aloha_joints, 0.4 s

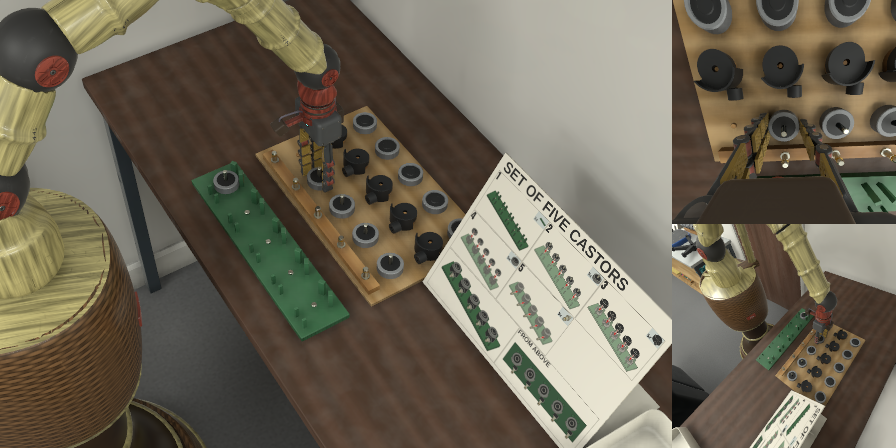R joints -24 35 31 82 0 32 6, 585 243 34, 0 0 -100, 30 -95 0, 48. Torso joints 257. Base. Camera 314 -1071 1491, 14 62 -77, 97 -23 -1
[-0.410, 0.605, 0.546, 1.437, 0.002, 0.551, 0.099, 0.36, 0.257, 0.000, 0.000, 0.000]

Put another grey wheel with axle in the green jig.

[-0.413, 0.497, 0.540, 1.512, 0.002, 0.591, 0.102, 0.29, 0.257, 0.000, 0.000, 0.000]
